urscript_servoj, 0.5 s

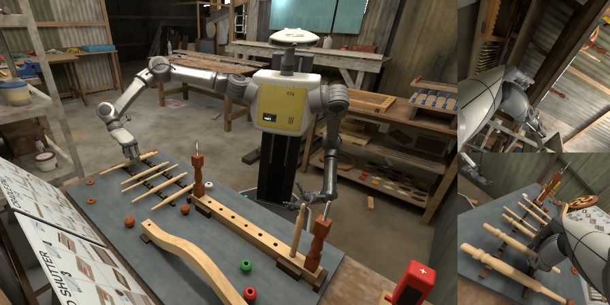R joints 79 93 -120 73 -7 64 64, 539 -555 821, 6 11 -99, 35 93 12, 13, tips 16 35 134, 25 64 136, 7 64 135, -11 44 64. L joints -39 10 -5 101 143 -62 18, 259 138 635, 32 -56 77, -84 22 50, 104, tips 9 10 133, 25 -112 135, 6 -113 135, -11 -113 131. Torso joints 572. Base. Camera 1268 165 1395, -82 -30 -49, -36 93 2
servoj([1.3843, 1.6226, -2.0959, 1.2667, -0.1225, 1.1137, 1.1108]) # right
rq_move(223) # right
set_thumb([0.016, 0.035, 0.134]) # right
set_index([0.025, 0.064, 0.136]) # right
set_middle([0.007, 0.064, 0.135]) # right
set_ring([-0.011, 0.044, 0.064]) # right
servoj([-0.6885, 0.1683, -0.0889, 1.7552, 2.4876, -1.0812, 0.3104]) # left
rq_move(0) # left
set_thumb([0.009, 0.010, 0.133]) # left
set_index([0.025, -0.112, 0.135]) # left
set_middle([0.006, -0.113, 0.135]) # left
set_ring([-0.011, -0.113, 0.131]) # left
set_torso([0.572])
set_base([0.000, 0.000, 0.0000])

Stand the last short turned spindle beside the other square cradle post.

servoj([1.4671, 1.7774, -1.9986, 1.6192, -0.2510, 0.7230, 1.1049]) # right
rq_move(254) # right
set_thumb([0.017, 0.052, 0.129]) # right
set_index([0.024, 0.054, 0.133]) # right
set_middle([0.006, 0.056, 0.132]) # right
set_ring([-0.011, 0.046, 0.060]) # right
servoj([-0.6884, 0.1684, -0.0891, 1.7556, 2.4873, -1.0804, 0.3108]) # left
set_base([0.000, 0.000, -0.0001])
